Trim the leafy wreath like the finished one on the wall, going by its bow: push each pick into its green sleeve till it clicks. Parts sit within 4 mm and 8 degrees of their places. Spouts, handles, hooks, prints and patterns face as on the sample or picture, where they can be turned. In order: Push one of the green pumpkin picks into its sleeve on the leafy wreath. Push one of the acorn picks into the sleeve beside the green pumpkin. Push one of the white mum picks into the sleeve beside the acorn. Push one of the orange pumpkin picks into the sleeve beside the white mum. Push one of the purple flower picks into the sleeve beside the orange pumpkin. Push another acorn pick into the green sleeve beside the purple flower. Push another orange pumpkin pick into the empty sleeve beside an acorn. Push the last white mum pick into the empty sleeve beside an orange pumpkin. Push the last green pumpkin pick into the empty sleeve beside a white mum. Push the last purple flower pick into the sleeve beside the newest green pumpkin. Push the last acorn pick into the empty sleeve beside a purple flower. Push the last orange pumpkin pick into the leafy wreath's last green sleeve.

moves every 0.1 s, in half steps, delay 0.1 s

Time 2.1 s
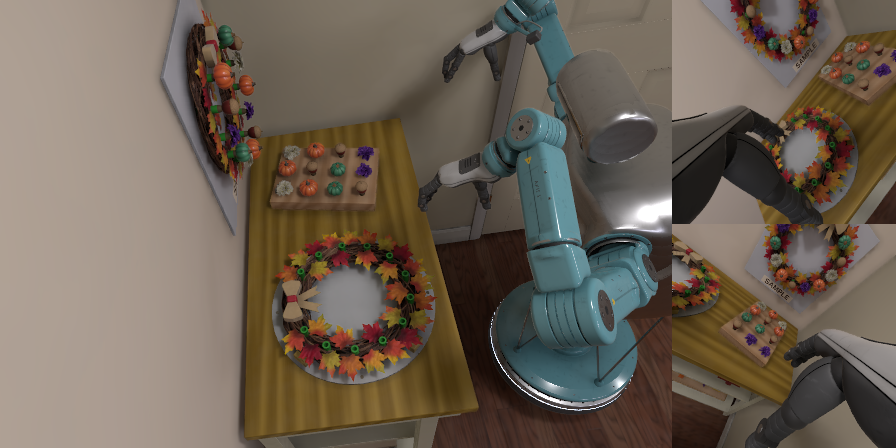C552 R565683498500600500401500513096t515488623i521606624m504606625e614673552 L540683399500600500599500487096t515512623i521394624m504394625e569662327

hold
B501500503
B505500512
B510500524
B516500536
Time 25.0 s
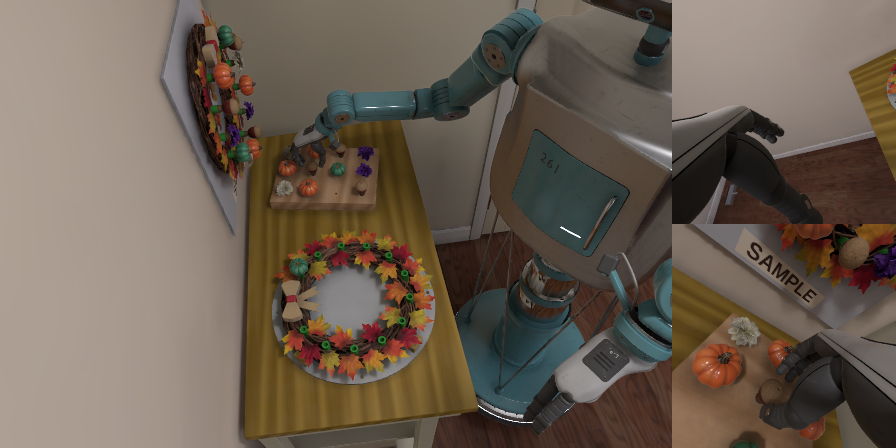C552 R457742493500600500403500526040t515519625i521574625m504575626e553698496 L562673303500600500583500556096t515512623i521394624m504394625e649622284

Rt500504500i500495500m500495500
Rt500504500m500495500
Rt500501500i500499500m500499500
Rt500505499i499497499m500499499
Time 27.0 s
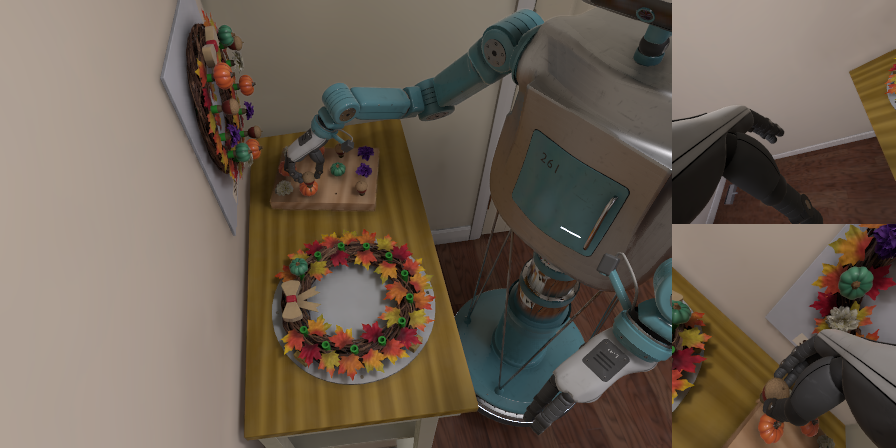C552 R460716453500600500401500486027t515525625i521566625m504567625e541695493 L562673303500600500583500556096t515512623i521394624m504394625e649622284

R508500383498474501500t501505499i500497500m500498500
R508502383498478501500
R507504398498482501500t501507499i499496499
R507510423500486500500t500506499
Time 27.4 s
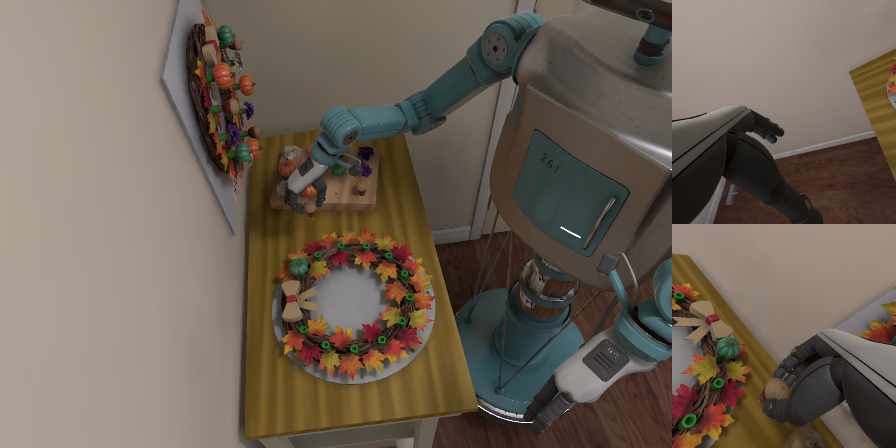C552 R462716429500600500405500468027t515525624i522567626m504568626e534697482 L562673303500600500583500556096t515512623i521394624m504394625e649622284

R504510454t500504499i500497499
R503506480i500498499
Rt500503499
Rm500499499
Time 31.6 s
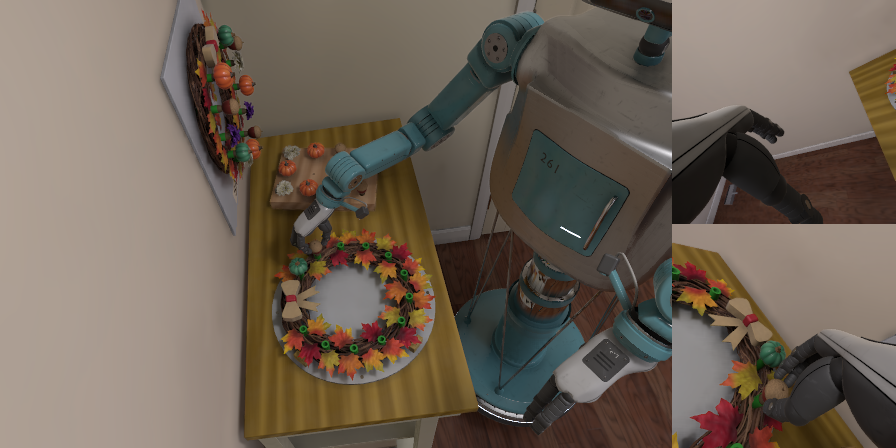C552 R463737417500600500407499462028t514525625i521566625m503568626e538701475 L562673303500600500583500556096t515512623i521394624m504394625e649622284

Rt500497500m500503500
Rt501499500m500501500
Ri500501500m501499500
R500498500t501499500i500503500m501501500
R500480500i500503500
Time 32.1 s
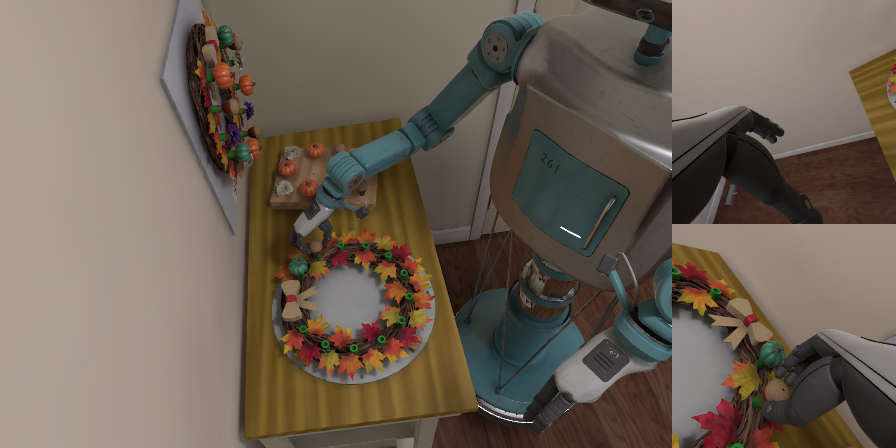C552 R463737417500600500408500462033t515522625i521569625m504571626e538701475 L562673303500600500583500556096t515512623i521394624m504394625e649622284

R497458504i500503500
R489438522t500499500
R480426546t500498500i500502500m500502500
R470424565500502500500t500493500i500507500m500507500
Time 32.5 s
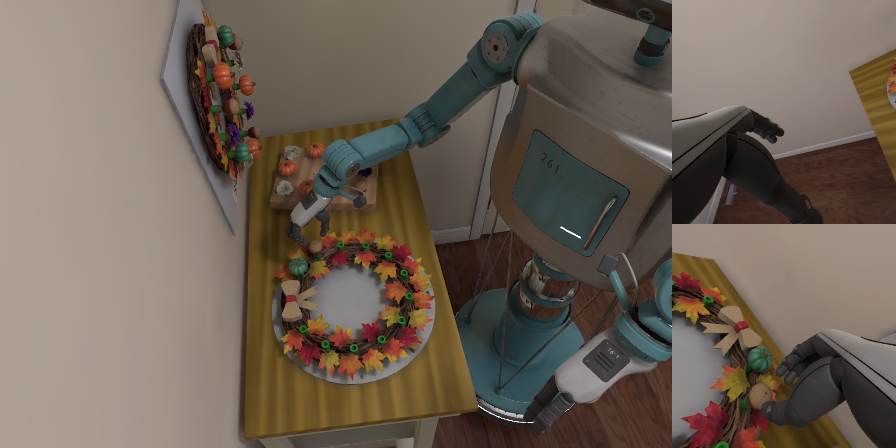C552 R462727420499600500407499462037t515521625i521573625m504572626e536700477 L562673303500600500583500556096t515512623i521394624m504394625e649622284

R465432577t500488500i500512500m500513500
R463448587499504498500t500488500i500512500m500512499
R463464594
R463486598502504499500
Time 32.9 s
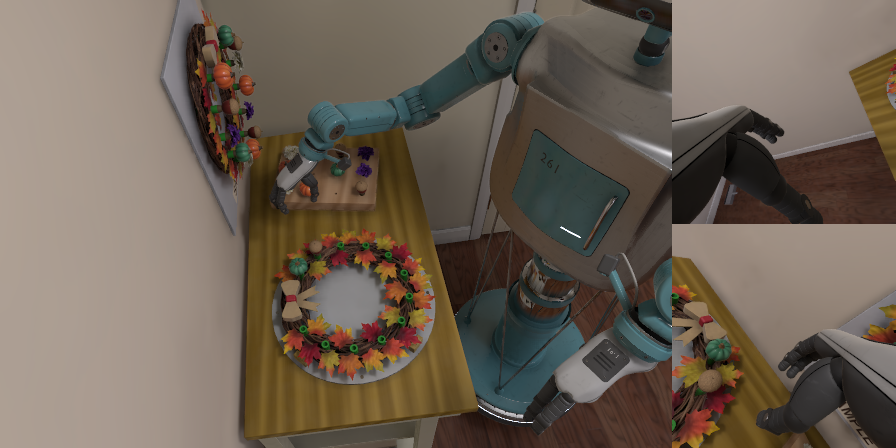C552 R455715436500600499407500464061t515510625i521585626m504585625e531693485 L562673303500600500583500556096t515512623i521394624m504394625e649622284

R464506600m500501500
R473528600500504500500
R480544596500504500500
R486560590
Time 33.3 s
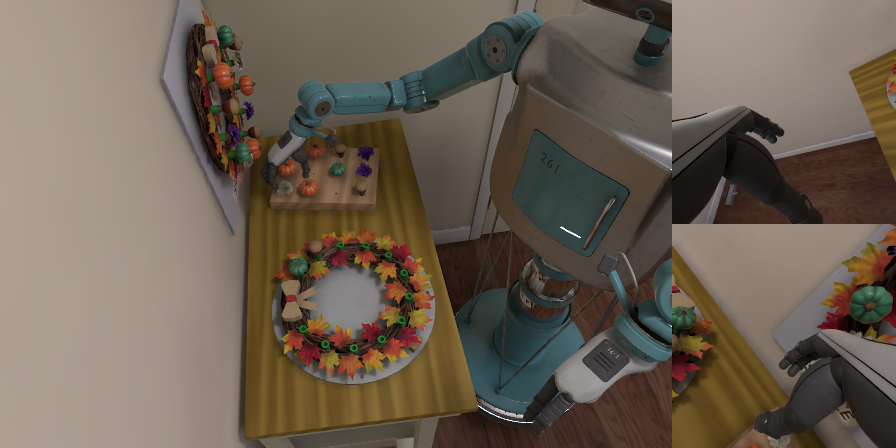C552 R449717457500600499406500466065t515507625i521587626m504587625e533689495 L562673303500600500583500556096t515512623i521394624m504394625e649622284

R486568581501504502500
R472572568
R458568556
R452550538
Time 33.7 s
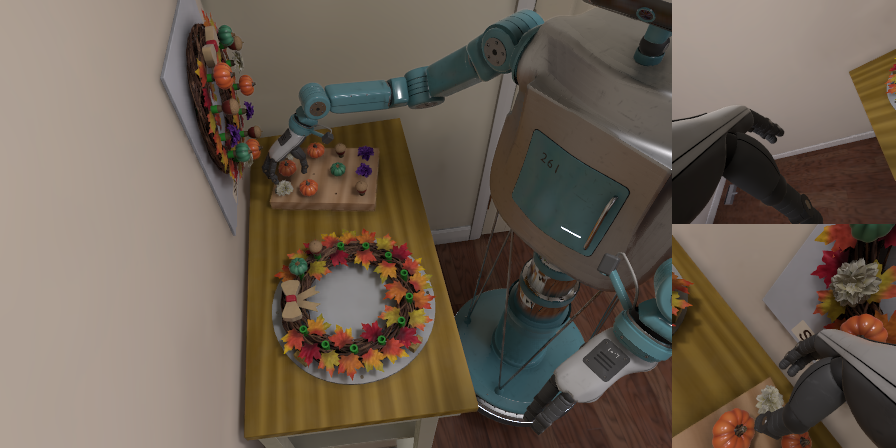C552 R444731473500600499405500468065t515507625i521587626m504587625e537689498 L562673303500600500583500556096t515512623i521394624m504394625e649622284

R457532522502502499500 L500500500
R474514507
hold
R500500500501500502500
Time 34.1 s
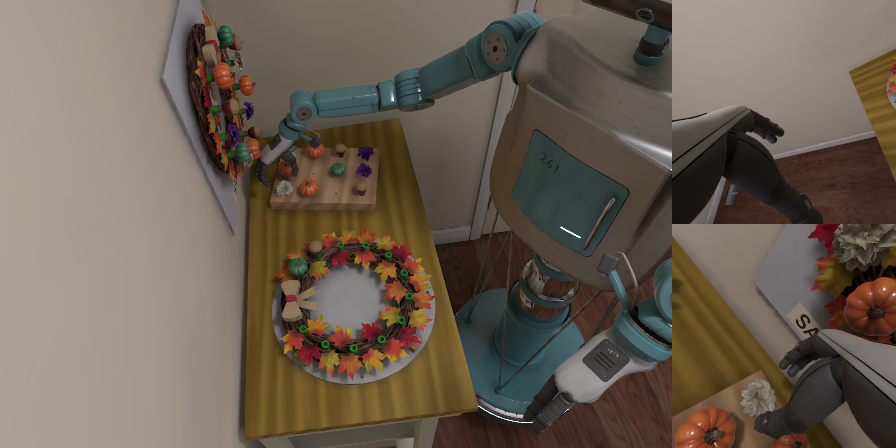C552 R437737477501600500405501469065t515507625i521587626m504587625e530687494 L562673303500600500583500556096t515512623i521394624m504394625e649622284

R500500500
hold
R499510498
R501528497
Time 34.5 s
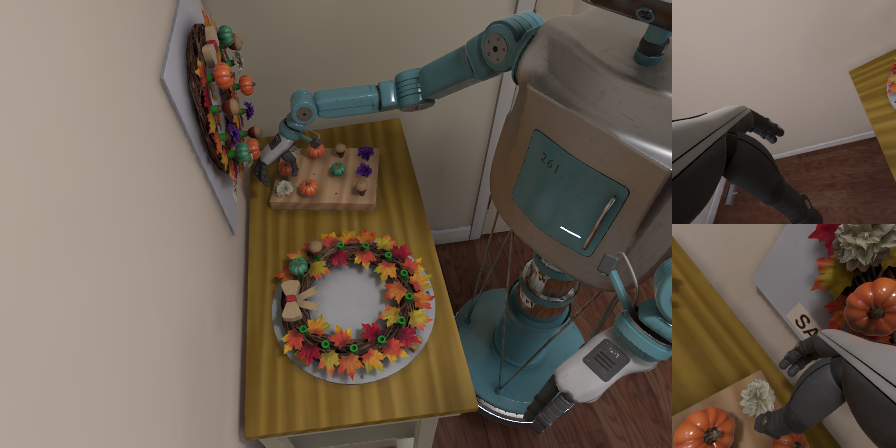C552 R437737477500600500405500468065t515507625i521587626m504587625e530687494 L562673303500600500583500556096t515512623i521394624m504394625e649622284

R501544497
R501548497
R500542500t500505500i500496500m500495500
R500530500
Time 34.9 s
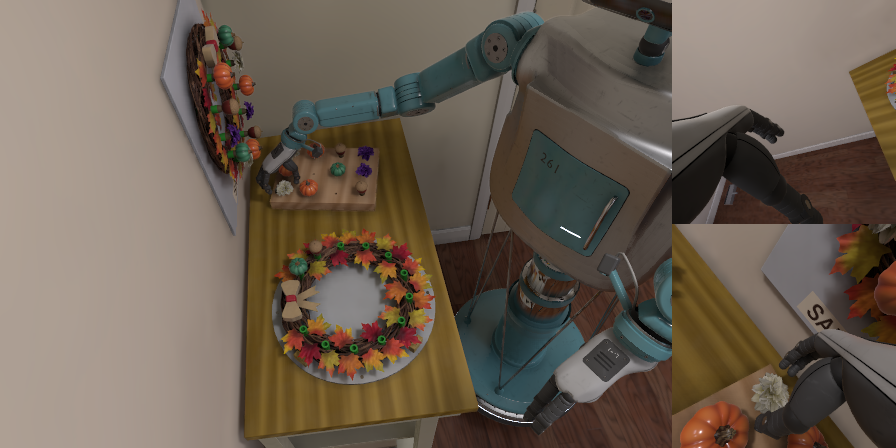C552 R437746476500600500405500468065t515507625i521587626m504587625e530689492 L562673303500600500583500556096t515512623i521394624m504394625e649622284

R500518500i500496500m500495500
Rt500504500i500495500m500495500
Rt500504500i500495500
Rt500501500i500499500m500499500
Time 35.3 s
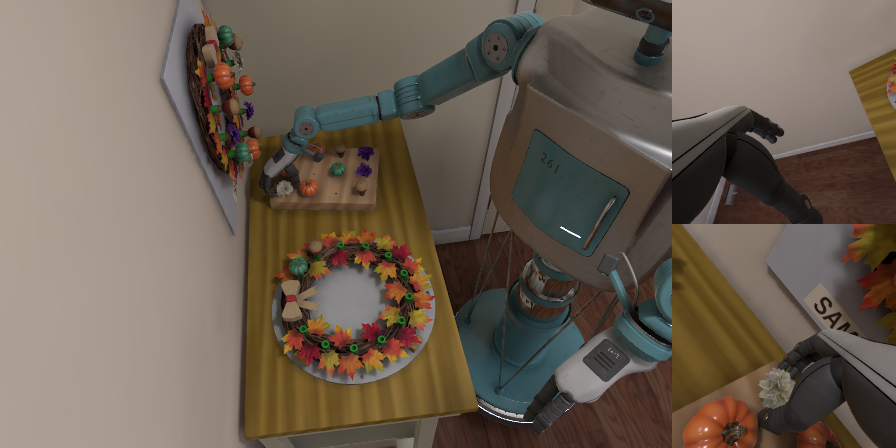C552 R437749477500600500405500468053t515513625i521581626m504580625e530689490 L562673303500600500583500556096t515512623i521394624m504394625e649622284

Rt500505500i500498500m500499500
Rt500509499i500496499m500497499
Rt500510499i500494499
R500498500t500510499i500493499m500494499
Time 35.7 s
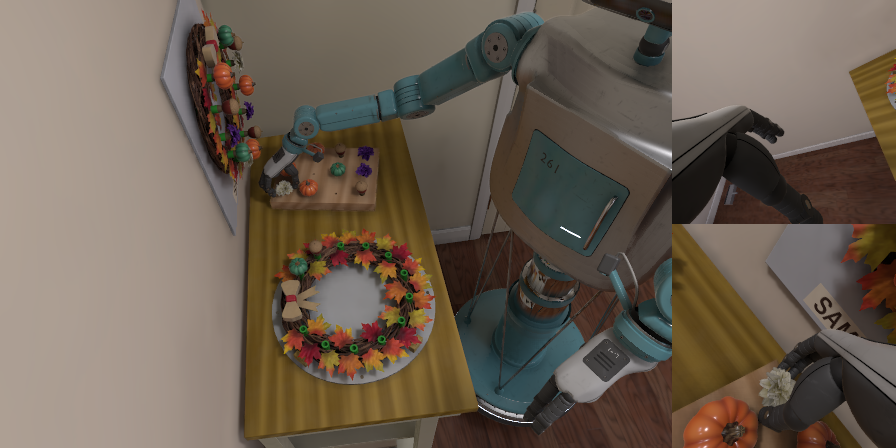C552 R437749477500600500405500468049t515515624i521578625m504579625e530689490 L562673303500600500583500556096t515512623i521394624m504394625e649622284

R500482500t500509499
R504462500t500507499i500496500
R523442501500502500500t500505499i500498500m500498500
R545430503500506500500t500503500i500499500
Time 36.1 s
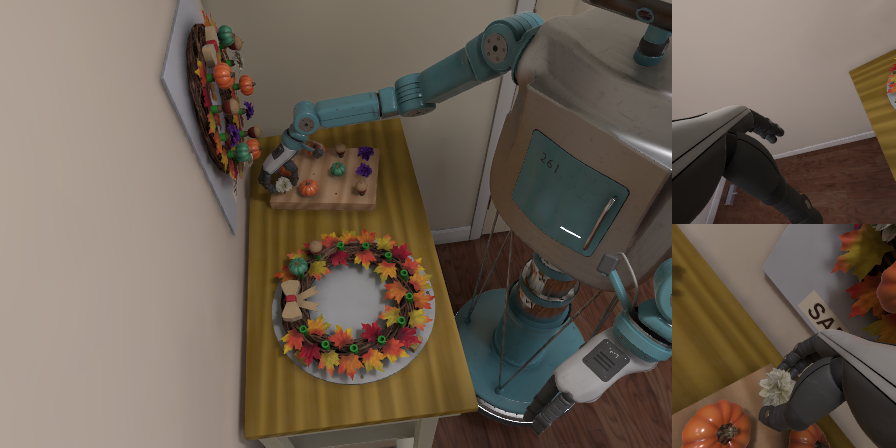C552 R438744476500600500405500469046t515516624i521577625m504578625e530689492 L562673303500600500583500556096t515512623i521394624m504394625e649622284

R561422498500510500500t500501500m500499500
R566420486499514498500i499500500
R561428462499516498500t500501500
R555440438499518498500t501500500i500501500
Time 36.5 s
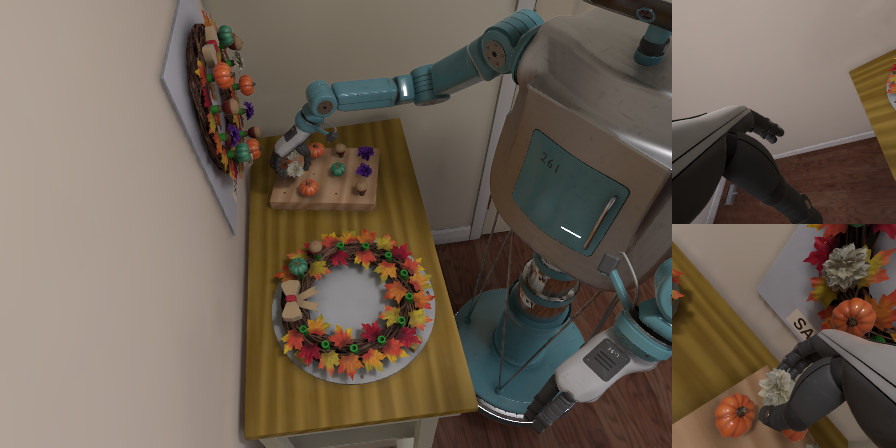C552 R450728475500600500403500476046t515516624i521577625m504578625e540689501 L562673303500600500583500556096t515512623i521394624m504394625e649622284

R547464415500520500500e509530467
R540486403500520500500t500499500
R536498396499520498500
R539500396499518498500t499501500
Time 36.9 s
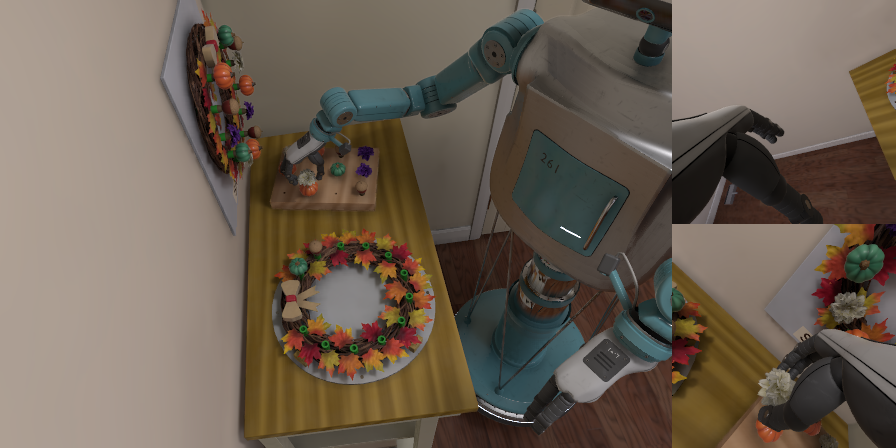C552 R459721457500600500400500490048t516515624i521578625m504577625e543695496 L562673303500600500583500556096t515512623i521394624m504394625e649622284

R547500399500518500500
R553500402500518500500
R556500407500516500500
R558502415499512498500
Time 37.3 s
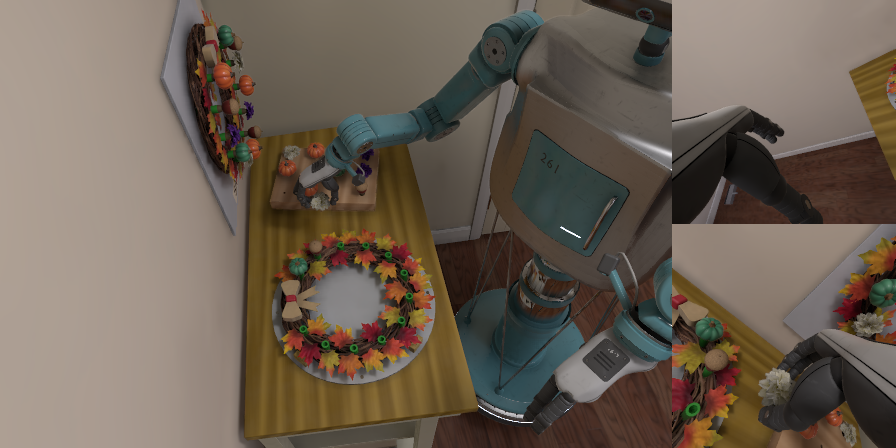C552 R469721436500600500400500503047t515515624i521578625m504577625e543701483 L562673303500600500583500556096t515512623i521394624m504394625e649622284

R549508436499508498500
R535510456500506500500
R517508477
R505504493
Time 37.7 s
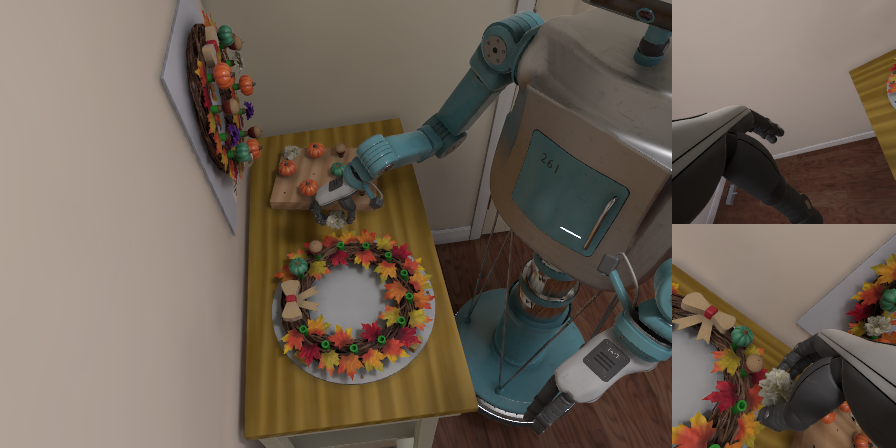C552 R478723424500600500400500509047t515515624i521578625m504577625e546705473 L562673303500600500583500556096t515512623i521394624m504394625e649622284

R500502500
hold
hold
R500522500
R500544500
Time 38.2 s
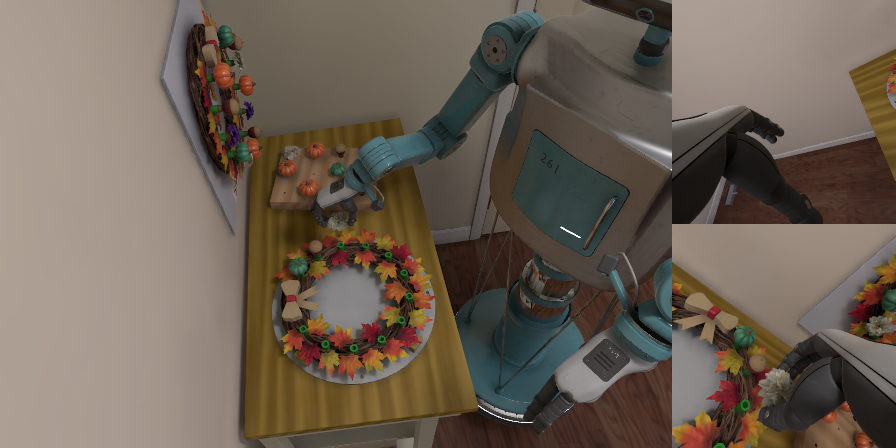C552 R478723424500600500400500509047t515515624i521578625m504577625e546706472 L562673303500600500583500556096t515512623i521394624m504394625e649622284

R500560500
R500562500
R500558500
R500550500
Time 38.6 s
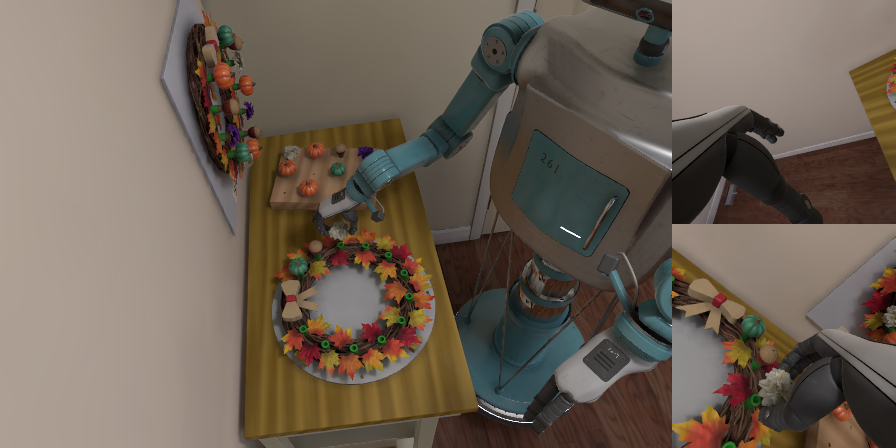C552 R478734424500600500400500509047t515515624i521578625m504577625e550707473 L562673303500600500583500556096t515512623i521394624m504394625e649622284

R500538500
R500528500
R500514500
hold
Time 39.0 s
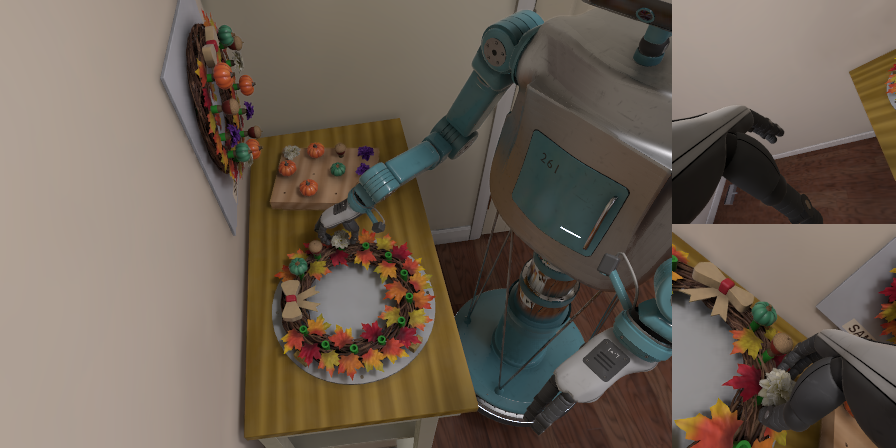C552 R478742424500600500400500509047t515515624i521578625m504577625e553708473 L562673303500600500583500556096t515512623i521394624m504394625e649622284

R500500500
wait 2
Rt501500500
Rt501500500m500499500
Rt500499500i500501500m500501500
Rt500498500i500502500m500502500
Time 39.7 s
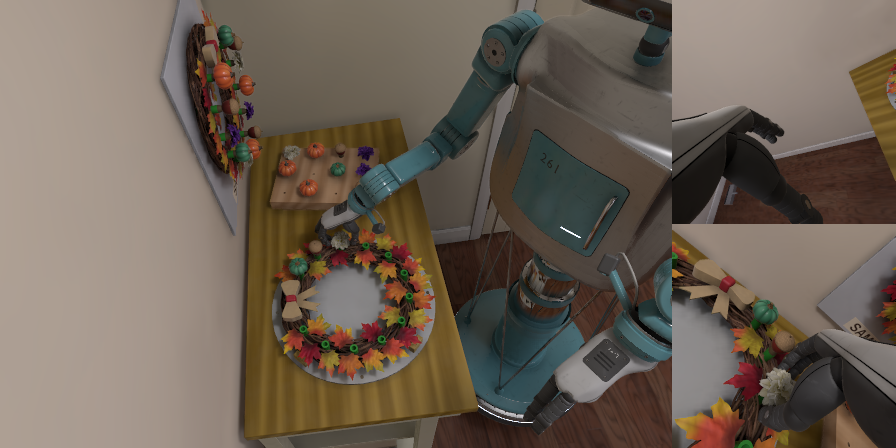C552 R478743424500600500400500509048t515515624i521578625m504578625e553708473 L562673303500600500583500556096t515512623i521394624m504394625e649622284

Rt499497500i500503500m500503500
Rt500496500i500504500m500503500
Rm500503500
Rt500498500
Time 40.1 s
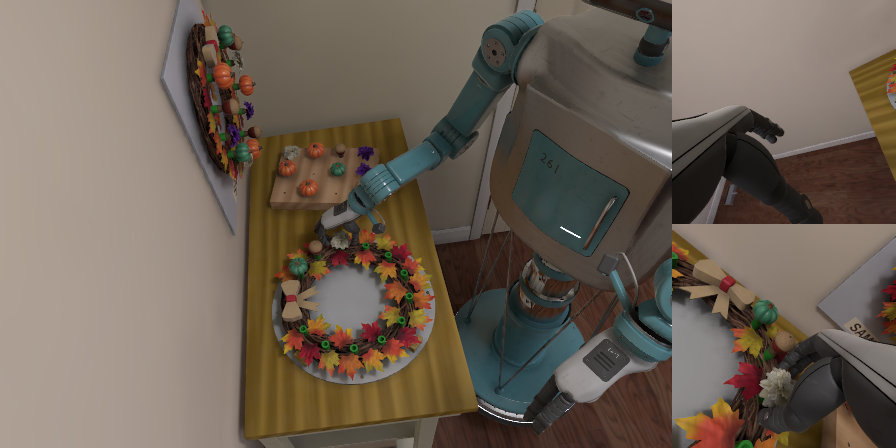C552 R478743424500600500400500509053t515512624i521581625m504580625e553708473 L562673303500600500583500556096t515512623i521394624m504394625e649622284

hold
hold
R500494500
R500482500
R500472500t500506500i500494500m500495500
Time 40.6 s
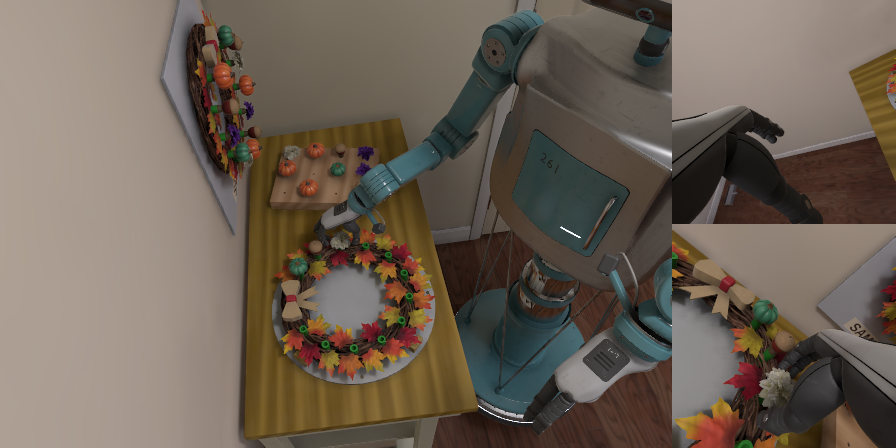C552 R478743424500600500400500509057t515511625i521582625m504582625e553708473 L562673303500600500583500556096t515512623i521394624m504394625e649622284

R500470500t500512500i500489500m500489500e487494505
R500476500t500512500i500488500m500488500e489496504
Rt500503500i500497500m500496500
R500496500t500504499i500498500m500499500
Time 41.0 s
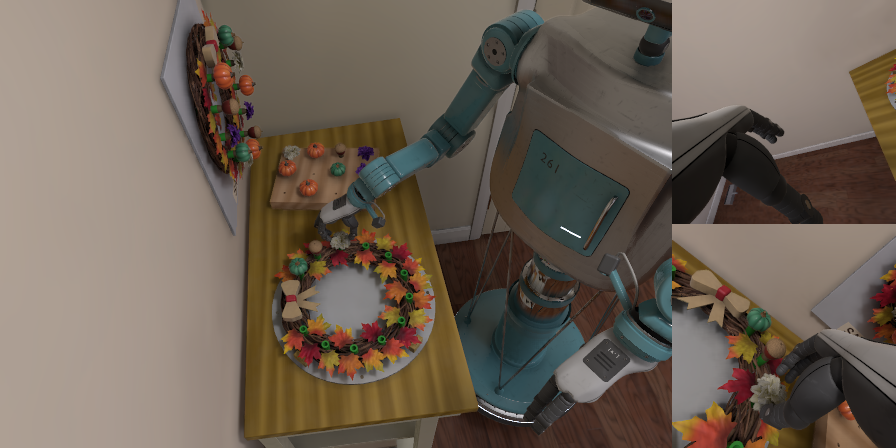C552 R478737424500600500400500509038t515520625i521573625m504573625e551707474 L562673303500600500583500556096t515512623i521394624m504394625e649622284

Rt500501500i500498500m500498500
Rt500504500i500495500m500495500
Rt500504500i500495500m500495500
Rt500505500i500495500m500495500
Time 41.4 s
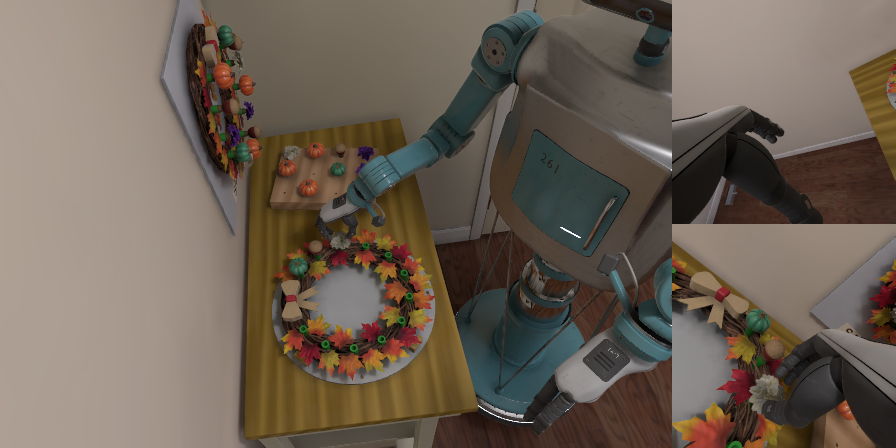C552 R478736424500600500400500509032t515523624i521569625m504570625e551707474 L562673303500600500583500556096t515512623i521394624m504394625e649622284

Rt500504500i500497500
Rm500499500
Rm500499500
R500506500t500502500i500498500m500499500
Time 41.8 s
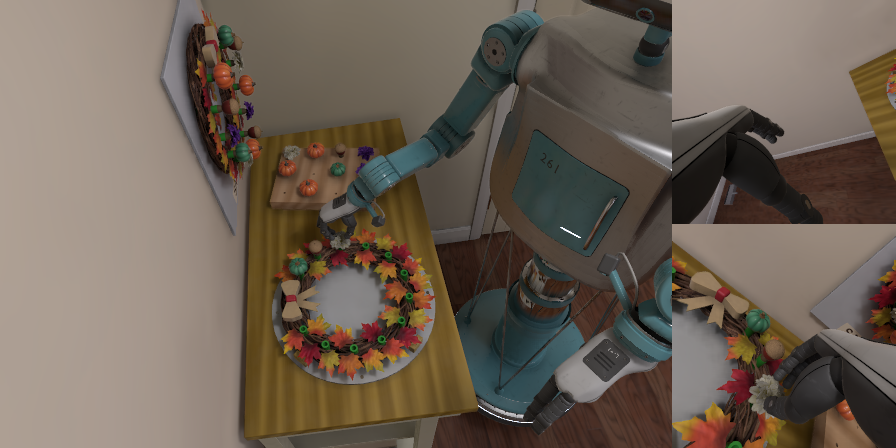C552 R478736424500600500400500509022t515528624i521565625m504565625e551707474 L562673303500600500583500556096t515512623i521394624m504394625e649622284

R501514502t500501500i500499500m500499500
R504520503i500499500
R506524503501500497500i499500500m500501500
R508530502502502495500
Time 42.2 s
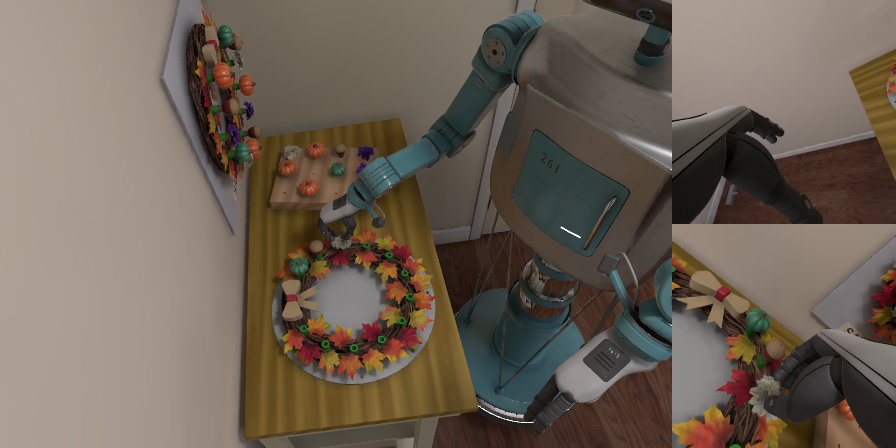C552 R478738424499600500400499509022t515528625i521565625m504565625e551707474 L562673303500600500583500556096t515512623i521394624m504394625e649622284

R507534505503502494500
R507534505i500499500m501498500
R508534507
Rt500502500m501497500
Rt500503500i500498500
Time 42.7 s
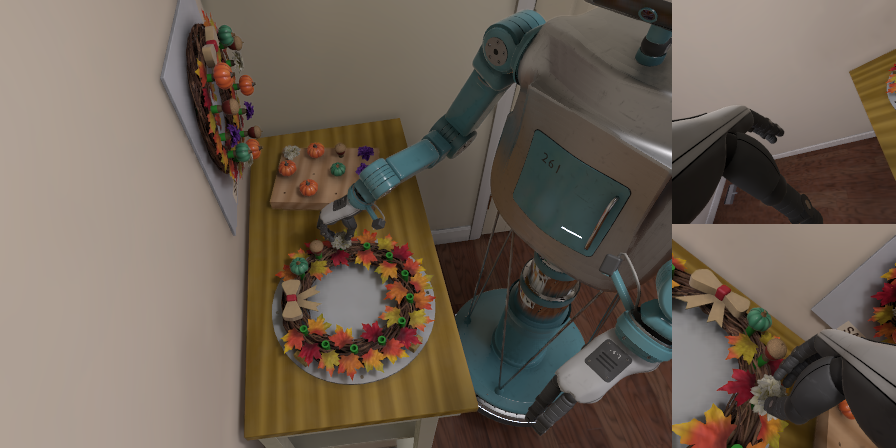C552 R478738424499600500401499510024t515527624i521566625m504567626e551707473 L563673303500600500583500556096t515512623i521394624m504394625e649622284

Rm500496499
R507532505t500499500i500502500m500500499
R504516503501498497500t500492500i500508500m500506499
R501502502499498498500t500485500i500516500m500510499
R498496501t500480499i499520499m500517499
Rt500488499i499516499m500511500
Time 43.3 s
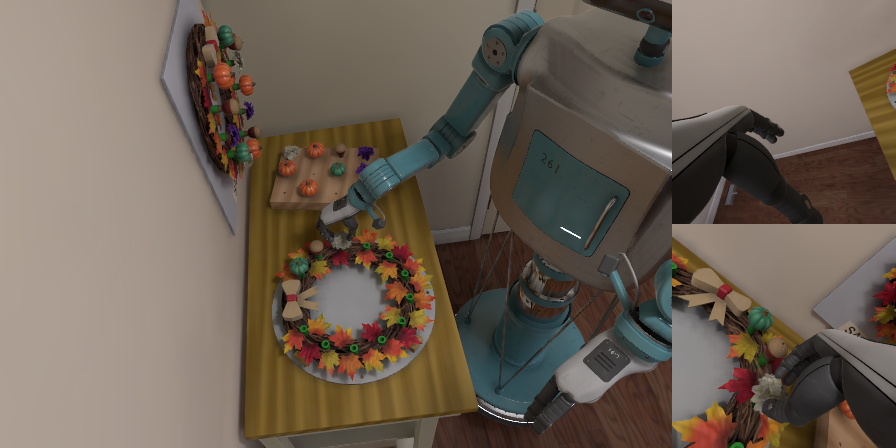C552 R478739424500600500400500509036t515521625i521573625m504572625e552707474 L562673303500600500583500556096t515512623i521394624m504394625e649622284

R501498497t500496500i500504500
R500504500i500497501m500500501
R500508500
R500512500t500501500
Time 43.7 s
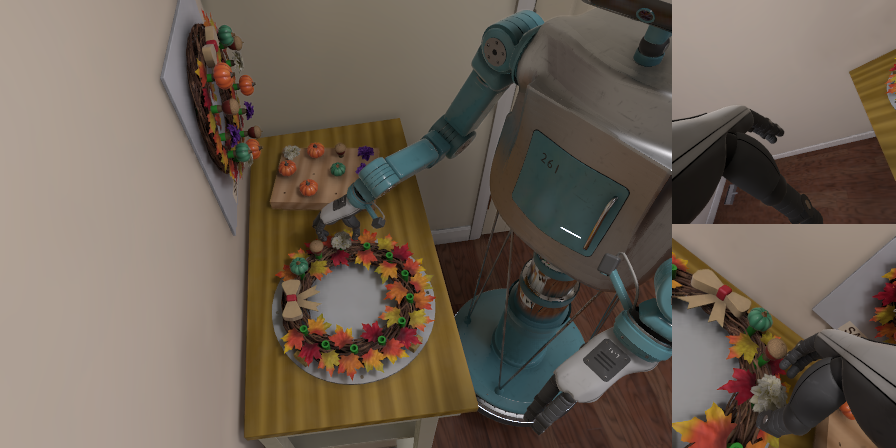C552 R478738424500600500400500509059t515510624i521585625m504583625e551707474 L562673303500600500583500556096t515512623i521394624m504394625e649622284

R500514500
R500514500
R500512500
R500512500
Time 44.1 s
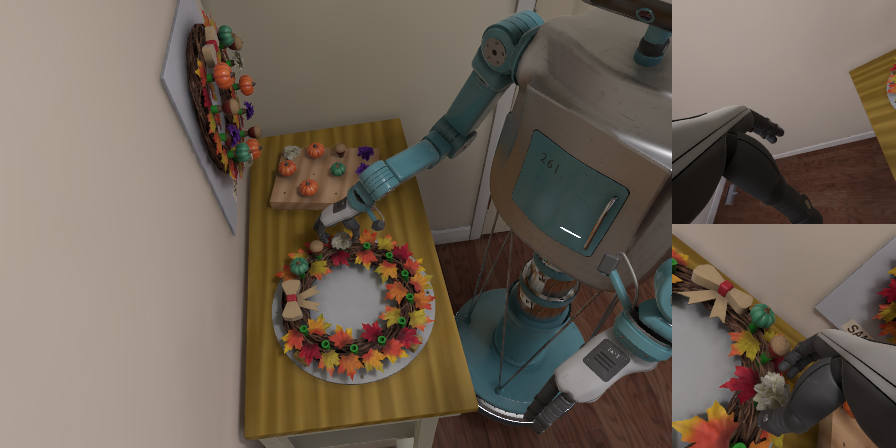C552 R478741424501600500400501509056t515511624i521582625m504582625e552707474 L562673303500600500583500556096t515512623i521394624m504394625e649622284

hold
hold
hold
Rt500505500i500495500m500495500
hold
